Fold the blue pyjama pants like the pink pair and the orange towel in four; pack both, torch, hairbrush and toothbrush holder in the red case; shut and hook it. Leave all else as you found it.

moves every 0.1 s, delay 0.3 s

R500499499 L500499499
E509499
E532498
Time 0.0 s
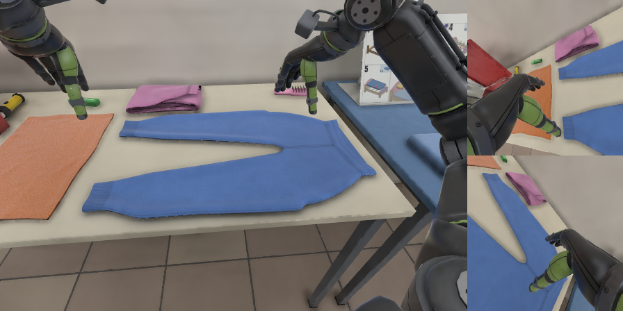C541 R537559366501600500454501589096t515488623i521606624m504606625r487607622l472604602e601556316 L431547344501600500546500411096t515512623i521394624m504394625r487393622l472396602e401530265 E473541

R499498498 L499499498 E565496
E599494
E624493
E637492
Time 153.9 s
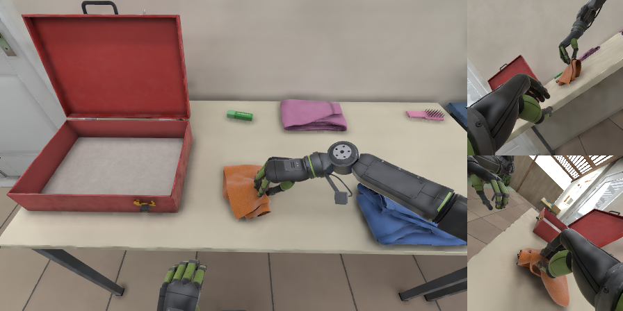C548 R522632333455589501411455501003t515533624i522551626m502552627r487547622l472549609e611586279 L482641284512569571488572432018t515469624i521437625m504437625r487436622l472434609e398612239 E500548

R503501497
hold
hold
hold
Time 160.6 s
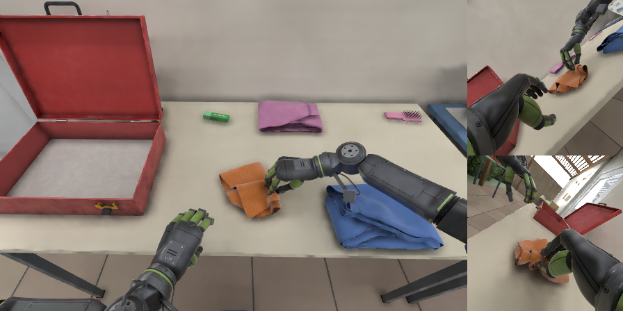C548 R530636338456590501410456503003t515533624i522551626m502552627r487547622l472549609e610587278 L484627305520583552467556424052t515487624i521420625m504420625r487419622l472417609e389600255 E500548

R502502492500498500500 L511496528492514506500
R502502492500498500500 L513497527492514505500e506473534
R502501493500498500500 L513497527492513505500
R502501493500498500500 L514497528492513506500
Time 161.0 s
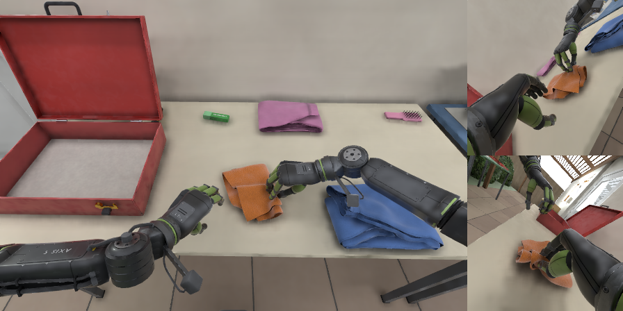C548 R531637335456590500410456500003t515533624i522551626m502552627r487547622l472549609e612588277 L488625317522590537448543426052t515487624i521419625m504420625r487419622l473417609e388590269 E500548

R502501492500498500500 L515498528492513506500
R502500492500498500500 L516499529492513506500
R502500492 L517501530493513507500
R502500492500499500500 L518502530494513508500
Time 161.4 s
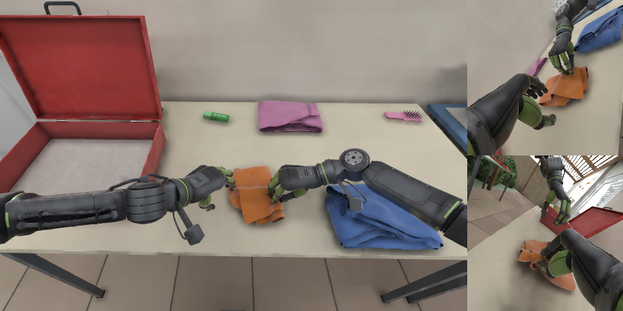C548 R531638332456590498410456498003t515533624i522551626m502552627r487547622l472549609e612588275 L494624330520595522431530434052t515487624i521419625m504420625r487419622l473417609e392578283 E500548

R502500492500498500500 L520505530495513509500
R502500492 L522506531495513508500
R502500493500499500500 L521506529496511507500
R501500494500499500500 L519506525497510507500
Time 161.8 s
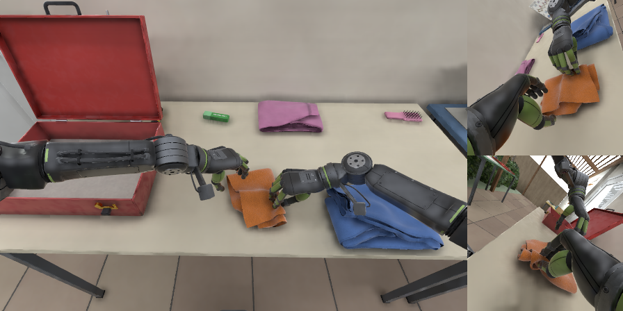C548 R532639329456590498410456496003t515533624i522551626m502552627r487547622l472549609e614588273 L501625343512599509417515447052t515487624i521419625m504420625r487419622l473417609e404564298 E500548

R500499494 L515505518497508505500
R500499495500499500500 L510503511498505503500
L504501505
L501500501500501500500
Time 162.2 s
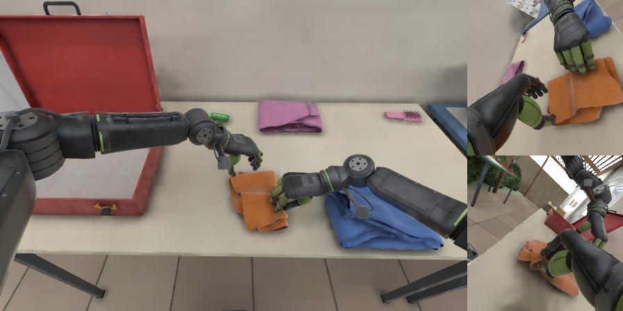C548 R533639326456590497410456494003t515533624i522551626m502552627r487547622l472549609e614588272 L510628355502600501408502461052t515487624i521419625m504420625r487419622l473417609e422559308 E500548

L499499499
hold
hold
hold
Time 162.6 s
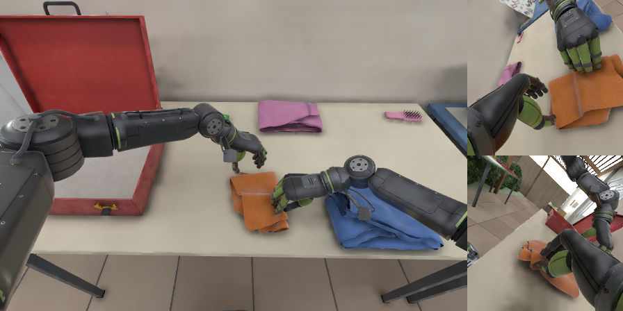C548 R533639325456590496410456494003t515533624i522551626m502552627r487547622l472549609e615588271 L512629357500600500407500464052t515487624i521419625m504420625r487419622l473417609e428561310 E500548

L498498499
L498498498
hold
hold
hold
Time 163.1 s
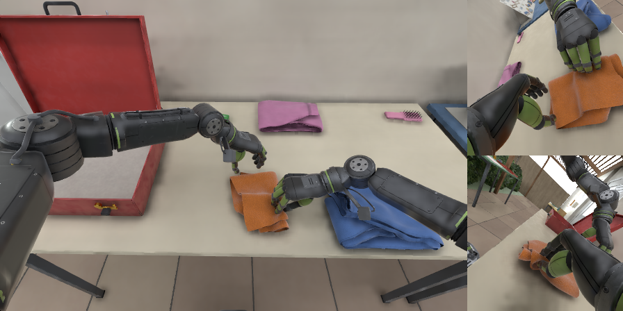C548 R533639325456590496410456494003t515533624i522551626m502552627r487547622l472549609e615588271 L512629357500600500407500464052t515487624i521419625m504420625r487419622l473417609e428561309 E500548

L506499499500502501500
L515500499500504501500e518499504
L523501499500507502500e528503505
L528503499500509502500e534508504
L529506498500510502500
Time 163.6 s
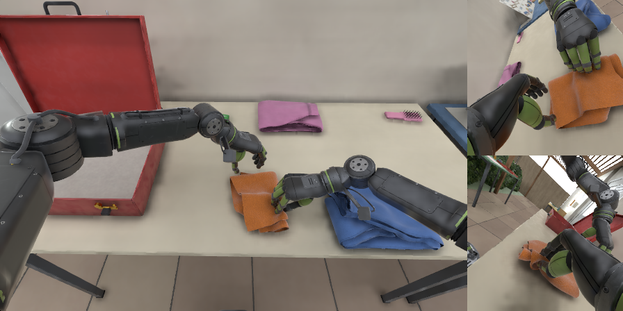C548 R533639325456590496410456494003t515533624i522551626m502552627r487547622l472549609e615588271 L512629357500600500407500464052t515487624i521419625m504420625r487419622l473417609e429561310 E500548

L526508499500510502500
L523509499500509502500
L520512498500507502500
L517515498500506501500e531518493
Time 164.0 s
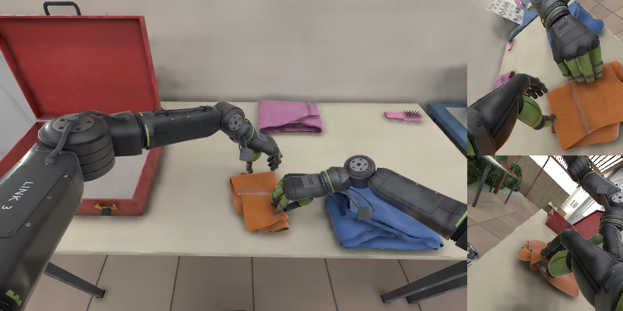C548 R533639325456590496410456494003t515533624i522551626m502552627r487547622l472549609e615588271 L522631357497600499403497475052t515487624i521419625m504420625r487419622l473417609e442564311 E500548

L513518499500505501500
L508516499501504501500
L505510499
L501504499
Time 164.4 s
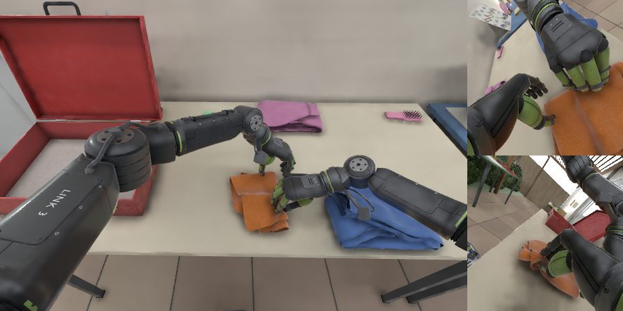C548 R533639325456590496410456494003t515533624i522551626m502552627r487547622l472549609e615588271 L533637357494600499401494489052t515487624i521419625m504420625r487419622l473417609e456570309 E500548

hold
hold
L499499498
hold
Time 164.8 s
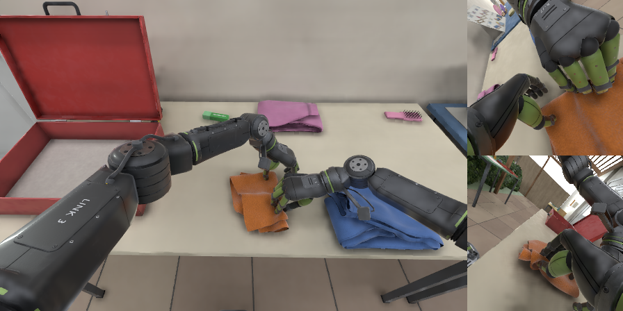C548 R533639325456590496410456494003t515533624i522551626m502552627r487547622l472549609e614588271 L536642357493600500401493492052t515487624i521419625m504420625r487419622l473417609e462574307 E500548

L499503499
L499506499
L499507498
L499506499
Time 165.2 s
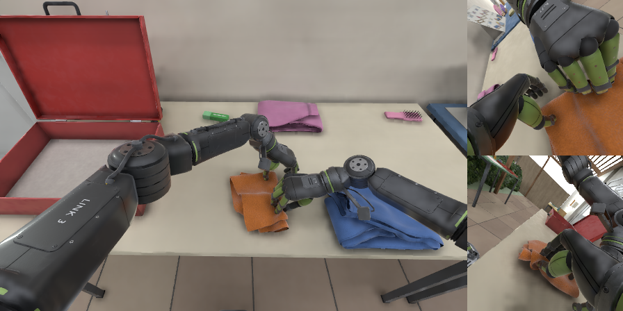C548 R533639325456590496410456494003t515533624i522551626m502552627r487547622l472549609e615588272 L536643357493600500401493492052t515487624i521419625m504420625r487419622l473417609e462574307 E500548

L499504499
hold
Lt500499501
hold
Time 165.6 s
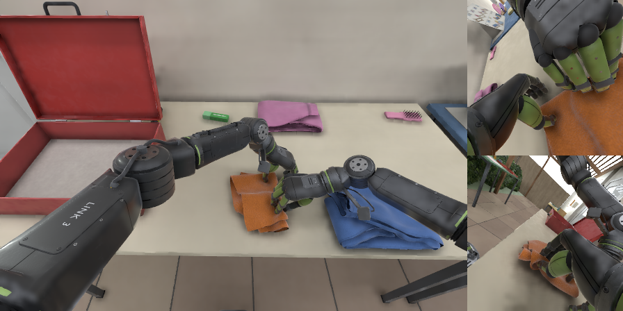C548 R533639325456590496410456494003t515533624i522551626m502552627r487547622l472549609e615588272 L536646357493600500401493492052t515487624i521419625m504420625r487419622l473417609e464575307 E500548

hold
hold
L498502498500501499500t499499500
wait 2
L498501499t500498500
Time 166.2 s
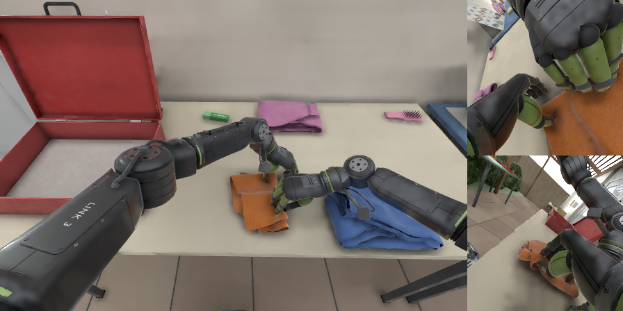C548 R533639326456590496410456494003t515533624i522551626m502552627r487547622l472549609e615588272 L536645357492600500401492492052t515487625i521419625m504420625r487419622l473417609e465575307 E500548

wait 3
Lt499494500i500505500m500505500r500505500l500504500
L497502498t500495500
L496501498i500505500m500505500r500505499l500504500
L496501498t500495500i500505500m500505500r500506499l500504500
L496501499i500505500m500505500r500505500l500504500
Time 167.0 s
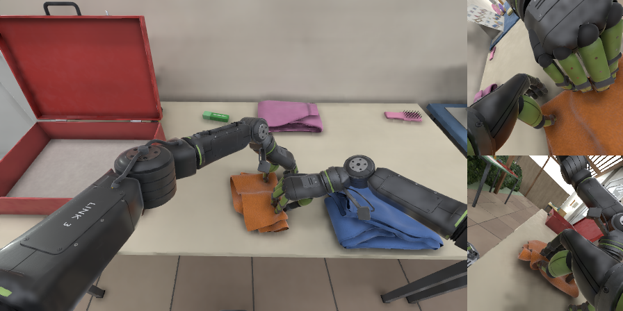C548 R533639326456590496410456494003t515533624i522551626m502552627r487547622l472549609e615588272 L536645357492600500401492493049t515486625i521422625m504423625r487422622l473419609e465576307 E500548

L496501499t500495500i500505500m500505500r500505500l500504500
L496501498t500495500i500505500m500505500r500505500l500504500
L496502498t500495500i500505500m500505500r500505500l500505500
L496501498t500495500i500505500m500505500r500505500l500505500
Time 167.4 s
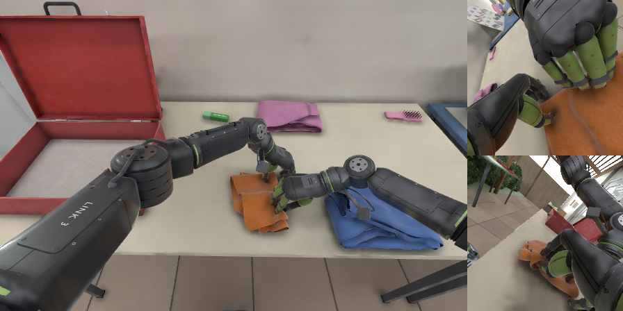C548 R533639326456590496410456494003t515533624i522551626m502552627r487547622l472549609e615588272 L535645357492600500401493493039t515483625i521428625m504429625r487428622l472424609e463576307 E500548

L496501498t500495500i500505500m500505500r500505500l500505500
L496501498t500494500i500505500m500505500r500505500l500505500
L496501498t500494500i500505500m500505500r500505500l500505500
L496501499t500494500i500505500m500505500r500505500l500505500
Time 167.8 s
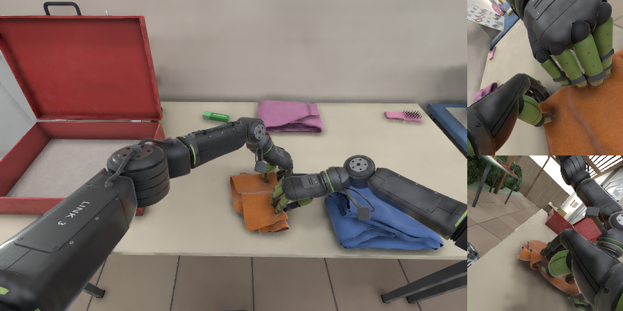C548 R533639326456590496410456494003t515533624i522551626m502552627r487547622l472549609e615588272 L534645357493600500401493493028t515478625i521435625m504435625r487435621l472430609e461576307 E500548

L496502499t500493500i500506500m500505500r500505500l500506500
L496501499t500493500i500506500m500505500r500505500l500506500
L496501499t500492500i500506500m500505500r500505500l500506500
L495502499t500497499i500507499m500506499r500505500l500506500
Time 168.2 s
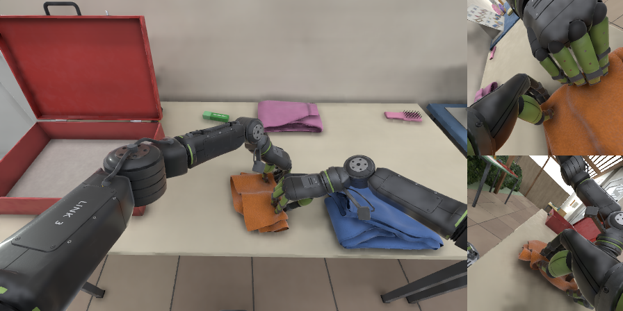C548 R533639325456590496410456494003t515533624i522551626m502552627r487547622l472549609e615588272 L533645357493600500401493493020t515475625i521440626m504440625r487440622l472436609e460576307 E500548

L495502498i500508499m500506500r500505500l500506500
L495502499i500508498m500506499r500505500l501506500
L494501499i500508498m500506499r500505500l501506500
L494501499t501487497i499507497m501503498
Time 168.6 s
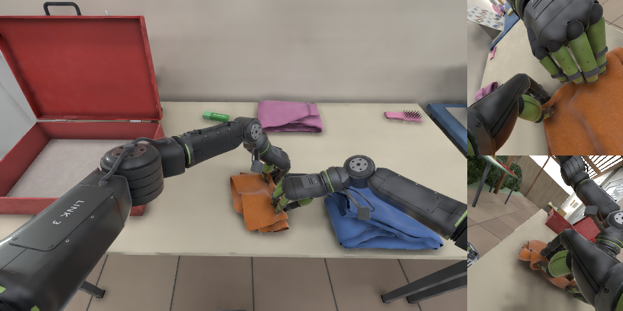C548 R533639326456590496410456494003t515533624i522551626m502552627r487547622l472549609e614588272 L532645356493600500401493493011t514472625i521445626m504446626r487447622l472444610e459576308 E500548

L494502499t503470490i498514494m501507496
L495501499t506456480i497522489m501511494
L496501499t506455477i496524487m501512493
Li496525487m502513493
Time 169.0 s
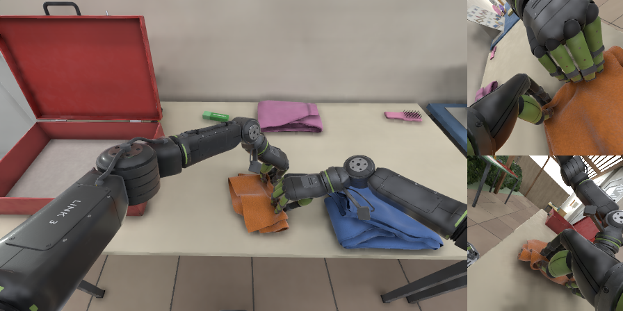C548 R533639325456590496410456494003t515533624i522551626m502552627r487547622l472549609e614588272 L531645356493600500400493493007t515472625i522450626m504449626r487452622l473451610e457576308 E500548

Lt506457477m502514493
Lt506457477i496527486m503515493
Lt506456476i496527485
Lm501516492
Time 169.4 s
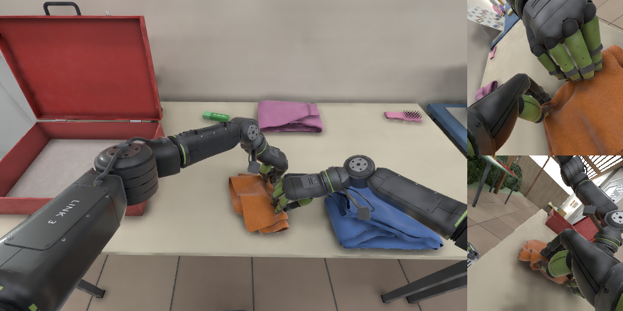C548 R533639325456590496410456494003t515533624i522551626m502552627r487547622l472549609e614588272 L530645356493600500400493493002t515467624i521449626m501449625r487452622l473451610e456576308 E500548

hold
hold
L497502499t506455476
hold
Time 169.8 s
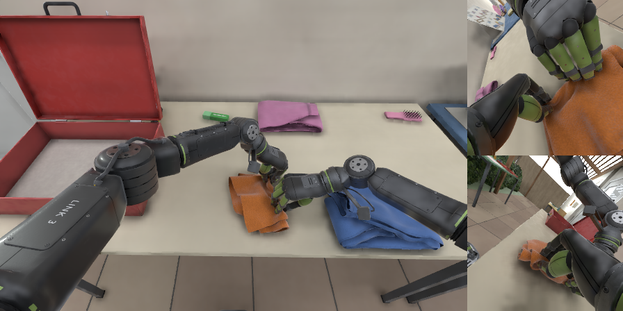C548 R533639325456590496410456494003t515533624i522551626m502552627r487547622l472549609e614588272 L530645356493600500400493493002t515467624i522450626m503449626r487452622l473451610e456576308 E500548

hold
Lt506455475m503516491
hold
R498496499501500499500 L496497499
R496492499501500498500 L495490499m501517491
R493486499500500497500 L492480499499499500500
R489480499501500496500e502487508 L489471499
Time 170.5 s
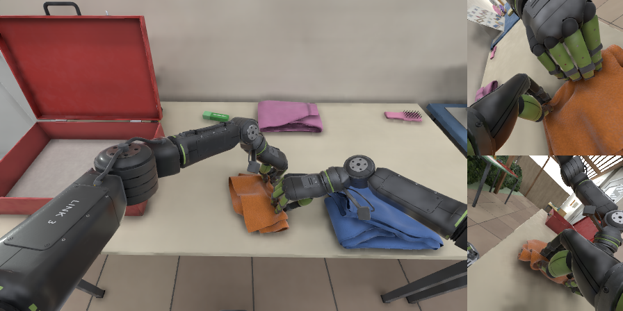C548 R533639325456590496410456494003t515533624i522551626m502552627r487547622l472549609e615588272 L530645356493600500400493493002t516466624i522449626m504449627r487453622l473451610e456576308 E500548

R487476499501500495500 L487468499
R486474499501500494500 L486468499500500499500
R484473499500500494500t506544476 L484468499
R482471499500500495500 L483469499500500498500e479483503
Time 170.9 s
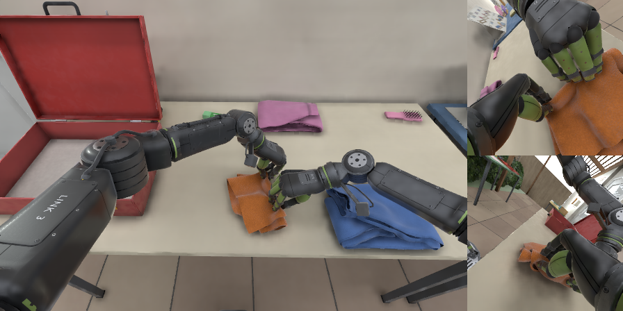C548 R530634325460592497409460493003t515533624i522551626m502552627r487547622l472549609e615584273 L527638356493600499401493492002t516466624i522449626m504449627r487453622l473451610e450572309 E500548

R481470499500500495500 L482469500
R481470499500500494500 L482470500500500498500
R481470499501500494500 L482469499500500498500
R482470499501500494500e491482518 L482470499500500498500
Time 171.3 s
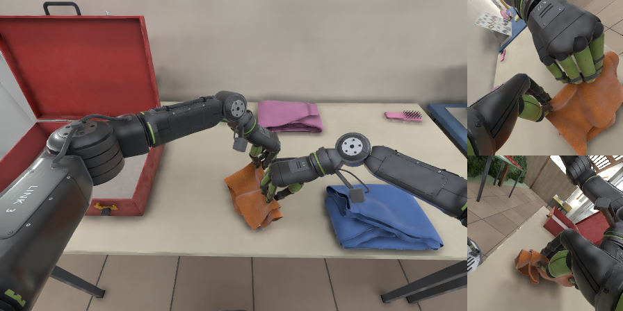C548 R525625326467594498406467493003t515533624i522551626m502552627r487547622l472549609e615578279 L522626356494600500400494492002t516466624i522449626m504449627r487453622l473451610e441565311 E500548

R483472498500500495500e490483517 L483472499
R485475499500500495500e489485516 L485476499500500499500
R487480498 L488480500500500499500
R491485498500500497500 L491486500
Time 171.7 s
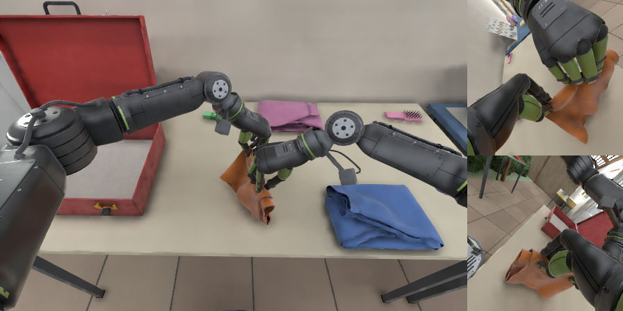C548 R517611326477597499403477493003t516533624i522551626m502551627r487547622l472549609e611572286 L514611356498600500400498492002t516466624i522449626m504449627r487453622l473451610e432559311 E500548

R495491499 L495491499
hold
hold
hold
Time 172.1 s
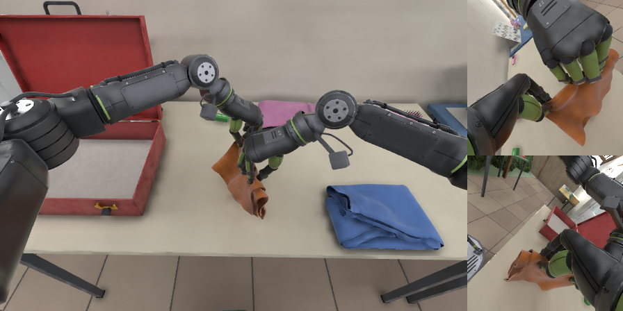C548 R512602325482598499402482493003t515533624i522551626m502551627r487547622l472549609e608566291 L509603356499600500400499492002t516466624i522449626m504449627r487453622l473451610e427555310 E500548

hold
L499499499500500499500
hold
hold
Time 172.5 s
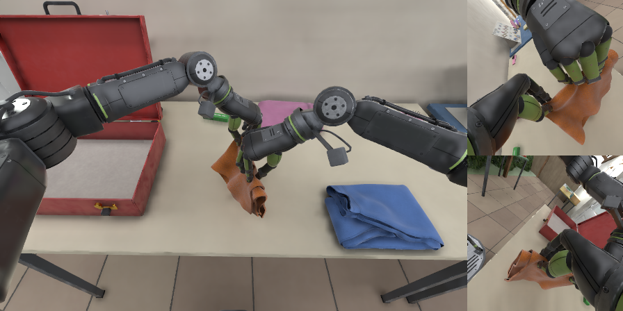C548 R512602326483598499402483493003t516533624i522551626m502551627r487547622l472549609e607566292 L509602356499600500400499492002t516466624i522449626m504449627r487453622l473451610e427555310 E500548

hold
hold
hold
hold
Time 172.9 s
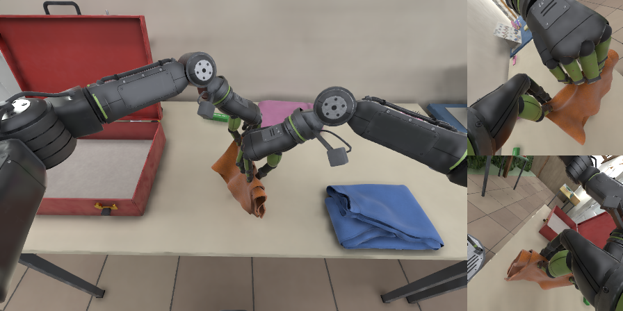C548 R512602326483598499402482493003t516533624i522551626m502551627r487547622l472549609e607566292 L509602356500600500400500492002t516466624i522449626m504449627r487453622l473451610e427555310 E500548

hold
hold
hold
hold
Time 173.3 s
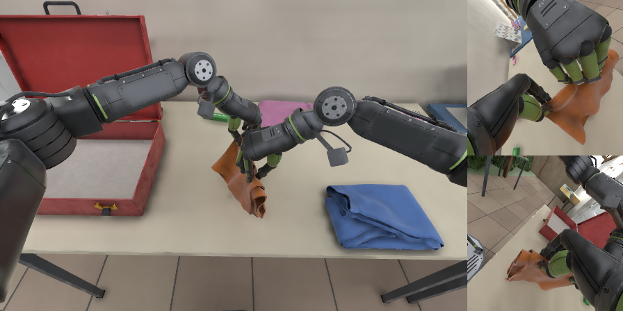C548 R512602326483598499402482493003t516533624i522551626m502551627r487547622l472549609e607566292 L509602356500600500400500492002t516466624i522449626m504449627r487453622l473451610e426555310 E500548

hold
hold
hold
hold
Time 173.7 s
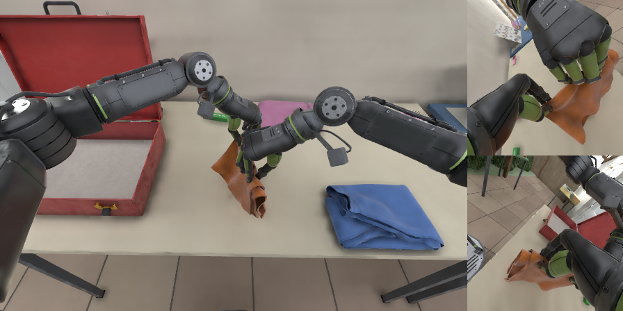C548 R512602326483598499402482493003t516533624i522551626m502551627r487547622l472549609e607566292 L509602356500600500400500492002t516466624i522449626m504449627r487453622l473451610e427555310 E500548

R490498499 L491499499
R480498499 L480499499
R468498499 L468499499
R460497499 L461500499e473501490
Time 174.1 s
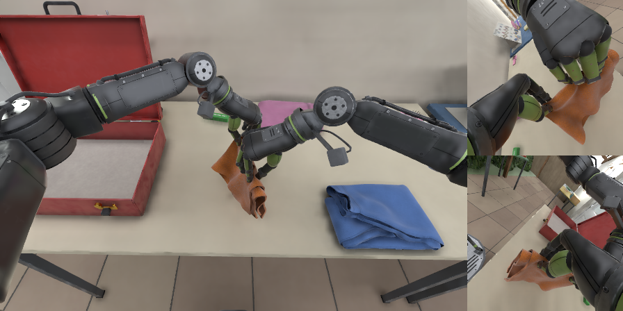C548 R512602326483598499402482493003t516533624i522551626m502551627r487547622l472549609e607566292 L509602356500600500400500492002t516466624i522449626m504449627r487453622l473451610e427555310 E500548

R457498499 L457501500e473501489
R457499499 L458501500e475503488
R459501499 L459504499499501500500e477504488
R461504499 L461507499e479504488
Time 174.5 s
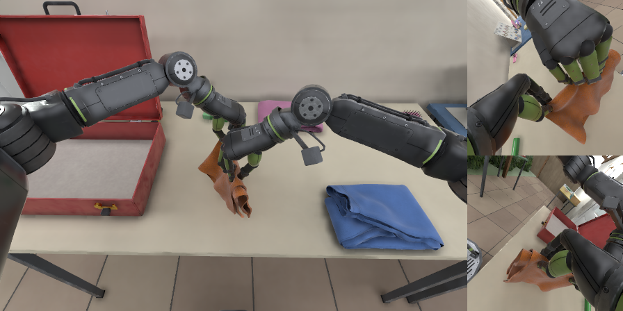C548 R500601326483598498402483493003t516533624i522551626m502551627r487547622l472549609e598566298 L497602356500600500400500492002t516466624i522449626m504449627r487453622l473451610e417556307 E500548

R465507499 L465510500500500500500
R470506500 L470509500
R478506499e479500506 L477509499
R485504499 L485506499
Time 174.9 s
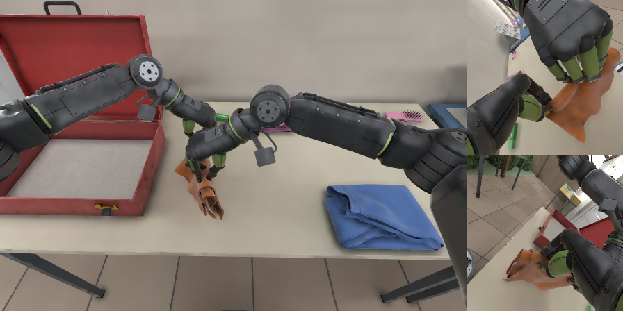C548 R484602326483599498402483493003t516532624i522551626m502551627r487547622l472549609e584566305 L481604356500600499400500493002t516466624i522449626m504449627r487453622l473451610e407557301 E500548

R493501499 L494503499
R500501498 L500501499
R507502499 L507501499
R513504499500500501500 L512504499
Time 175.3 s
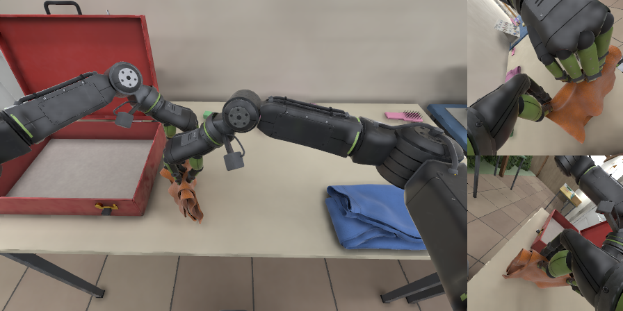C548 R472605326483599499402483493003t516533624i522551626m502551627r487547622l472549609e575567308 L469609357501600500400501493002t516466624i522449626m504449627r487453622l473451610e402560297 E500548

R519507498500500502500 L518507499
R524509498 L524509498
R527510499500500502500 L526510498
R527510499500500502500 L526509498e516503509
